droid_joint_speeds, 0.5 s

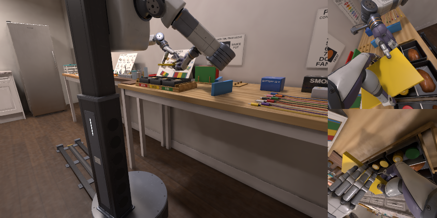R joints 33 39 -41 104 93 -70 125, 476 -32 1016, -8 100 0, 0 0 -100, 0, tips 16 39 123, 24 52 125, 6 50 125, -10 43 56, -22 42 51. L joints 68 31 -73 90 98 -65 -31, 516 17 1011, -14 -5 -99, -9 100 -4, 96, tips 15 21 118, 21 -113 121, 4 -112 122, -13 -111 120, -28 -104 102. Torso joints 782. Base. Camera -541 -670 1069, 77 56 -30, 58 -82 -4

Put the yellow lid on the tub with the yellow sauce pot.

[0.00, 0.00, 0.00, 0.00, 0.00, 0.00, 0.00, 1.00, -0.014, -0.063, 0.051, 0.008, 0.032, 0.020, 0.004, 0.034, 0.027, 0.000, 0.000, 0.000, 0.000, 0.000, 0.000, 0.00, 0.00, 0.00, 0.00, 0.00, 0.00, 0.00, 0.00, -0.001, -0.004, 0.002, 0.000, 0.006, 0.003, 0.000, 0.006, 0.002, 0.001, 0.004, 0.001, 0.000, 0.000, 0.000, 0.000, 0.000, 0.000, 0.000]
